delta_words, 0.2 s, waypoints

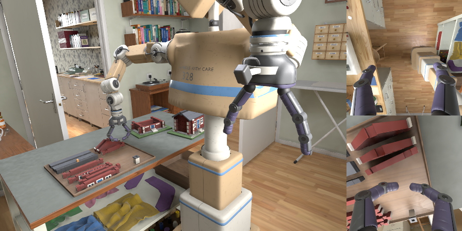R -315 507 1205, 0 100 -1, 92 0 40, 21, tips 0 -19 130, 0 18 130. L 156 176 410, 0 100 0, -71 0 71, 126, tips 0 75 146, 0 -74 147. Base. Camera 575, -2 30 95, 100 5 0

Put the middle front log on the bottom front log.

R left 23 down 4 near 48 ccw 22t500500500i500499500 L right 0 B500500500
